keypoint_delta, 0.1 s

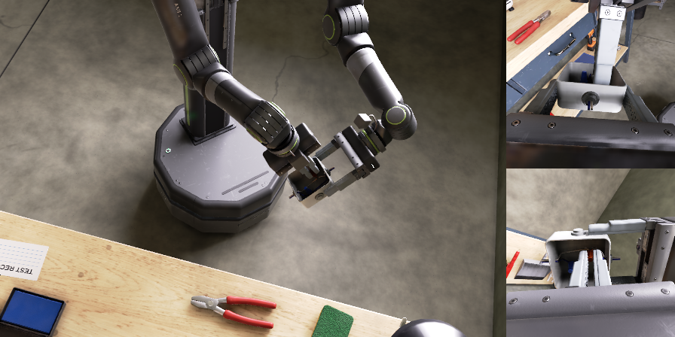R 201 1061 610, 56 83 -3, 75 -49 44, 7. L 226 1072 602, -77 50 -41, -32 25 91, 85. Camera 1117, 6 87 50, 100 -7 0

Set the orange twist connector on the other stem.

R502504500505496503494503497 L500500500503497491496502509
